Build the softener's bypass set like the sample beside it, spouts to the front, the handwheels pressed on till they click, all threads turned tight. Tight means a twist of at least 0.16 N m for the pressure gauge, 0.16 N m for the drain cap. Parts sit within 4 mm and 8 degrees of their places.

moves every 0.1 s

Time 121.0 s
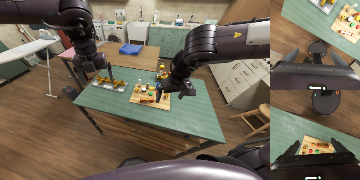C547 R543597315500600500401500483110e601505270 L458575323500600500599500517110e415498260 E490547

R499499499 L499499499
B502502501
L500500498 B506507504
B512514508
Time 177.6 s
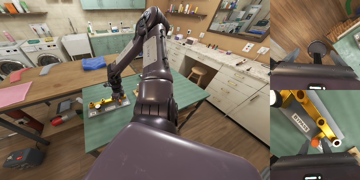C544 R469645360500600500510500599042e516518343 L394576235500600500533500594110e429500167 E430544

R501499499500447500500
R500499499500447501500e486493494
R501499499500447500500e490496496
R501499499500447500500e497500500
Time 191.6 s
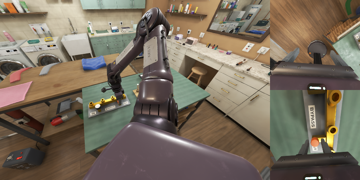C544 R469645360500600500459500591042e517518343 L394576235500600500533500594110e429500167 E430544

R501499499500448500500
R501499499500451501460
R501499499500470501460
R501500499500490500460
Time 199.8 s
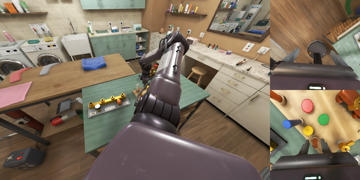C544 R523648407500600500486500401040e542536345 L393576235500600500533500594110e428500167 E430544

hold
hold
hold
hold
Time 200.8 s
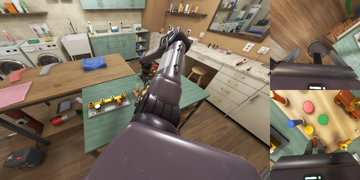C544 R523643407500600500486500401015e542533344 L393576235500600500533500594110e428500167 E430544

R490462485e502473487
R481466473
R472475464
R466485461500500500500
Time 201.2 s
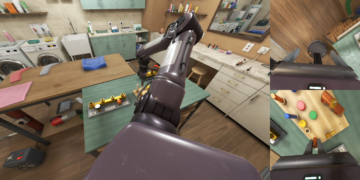C544 R515629397500600500486500401015e545521337 L393576235500600500533500594110e428500167 E430544

R463491461
R461495462
R458497464
R456498467
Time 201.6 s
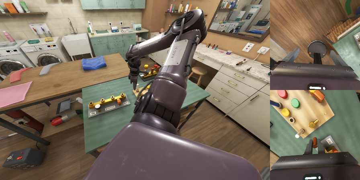C544 R499627383500600500486500401015e546520336 L393576235500600500533500594110e428500167 E430544

R455497470
R453497473e483516517
R452497476e478521520
R455498480e476524520
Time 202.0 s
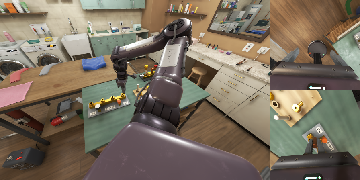C544 R476626369501600500486500401015e539527343 L393576236500600500533500594110e429500167 E430544

R460498485
R463497488e470509512
R463497490e462488504
R462498490e457480499
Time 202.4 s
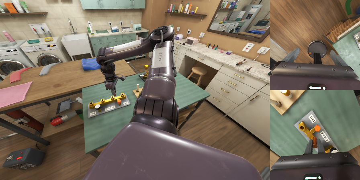C544 R461626364501600500486500401015e526530348 L394576235500600500533500594110e429500167 E430544

R458500491e453484497
R453504493e448489495
R458511494
R472516496
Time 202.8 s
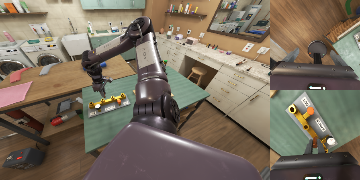C544 R440629361501600500486500401015e506525346 L394576236500600500533500594110e429500167 E430544

R487513498
R497505499
hold
hold
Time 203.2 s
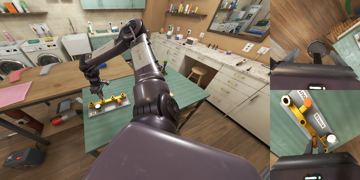C544 R436632360500600500486500401015e502526346 L394576235500600500533500594110e429500167 E430544

hold
hold
hold
R501499500
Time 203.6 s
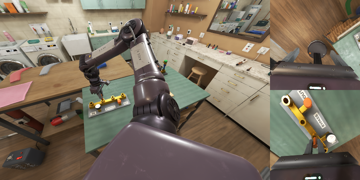C544 R436632361500600500486500401015e501526346 L394576235500600500533500594110e429500167 E430544

R501498500
hold
hold
hold
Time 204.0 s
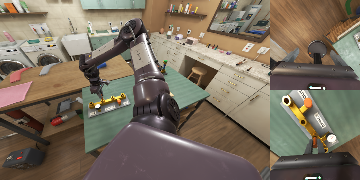C544 R436632361500600500486500401015e501526346 L394576235500600500533500594110e429500167 E430544

R500505499
R501510499
R501510499
R501507499
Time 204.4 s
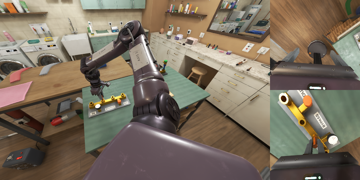C544 R436636361500600500486500401015e500528346 L394576235500600500533500594110e429500167 E430544

R501503499
hold
hold
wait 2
R501503498
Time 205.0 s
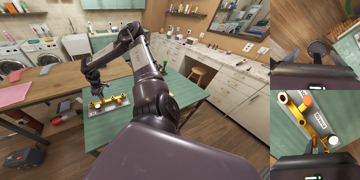C544 R436637361500600500486500401015e500528346 L394576235500600500533500594110e429500167 E430544

R501507498
R501508499
R500507499500500500521
R500504499
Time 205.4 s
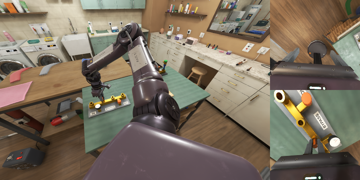C544 R436641361500600500487500401015e498530347 L394576235500600500533500594110e429500167 E430544

hold
hold
hold
hold
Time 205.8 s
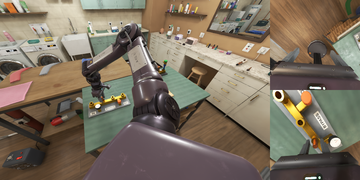C544 R436641361500600500487500401036e498530347 L394576235500600500533500594110e429500167 E430544

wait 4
R501499498
hold
hold
hold
R501489499
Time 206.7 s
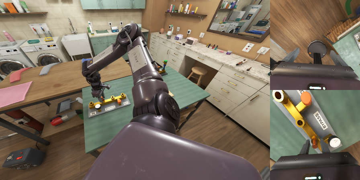C544 R436641361500600500486500401036e498530347 L394576235500600500533500594110e429500167 E430544

R501478499
R502470499
R506467500500500500504
R520471508
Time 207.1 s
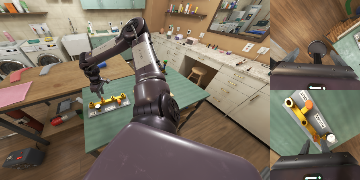C544 R438628362500600500487500401036e503525346 L394576235500600500533500594110e429500167 E430544

R534478516
R544488521
R548494523
R548498522
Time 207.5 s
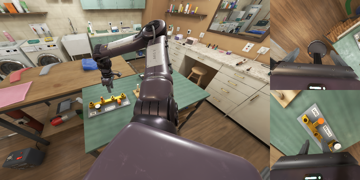C544 R456623371500600499486499401040e521527347 L394576236500600500533500594110e429500167 E430544

R547500522e535510499
R547501522e530505496
R548501522e526498492
R548501522e521492490
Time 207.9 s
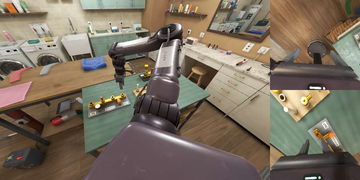C544 R474624380500600499486499401040e536529345 L394576235500600500533500594110e429500167 E430544

R549501522e516488489
R549501522
R548501523
R547501523
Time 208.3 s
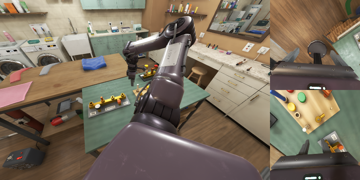C544 R498625393500600499486499401040e542524341 L393576235500600500533500594110e429500167 E430544

R548501522
R548501522
R547501522
R547501522
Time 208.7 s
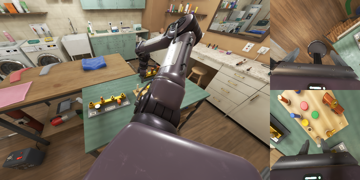C544 R516626402500600499486499401040e545523339 L393576235500600500533500594110e428500167 E430544

R547501522
R547502522
R547502522
R547503522501500500500
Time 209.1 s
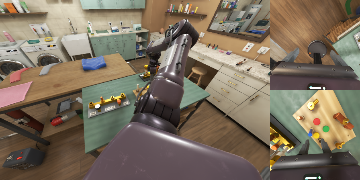C544 R540627414500600499486499401040e544527341 L393576235500600500533500594110e428500167 E430544

R547505522
R544509521
R540514518
R528518512
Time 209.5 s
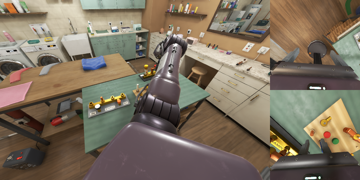C544 R558633423500600499487499401040e541538346 L393576235500600500533500594110e428500167 E430544

R516518506
R507511501
hold
R500498498
